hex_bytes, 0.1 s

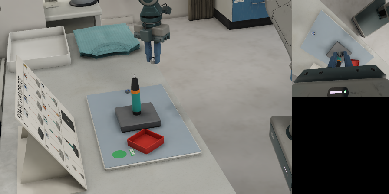R -9 643 1495, 1 100 0, 84 -1 -54, 21. Base. Camera 852, -2 47 88, 100 5 0

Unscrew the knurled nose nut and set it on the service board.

8657F68BA7F4809AD1FF0800800800
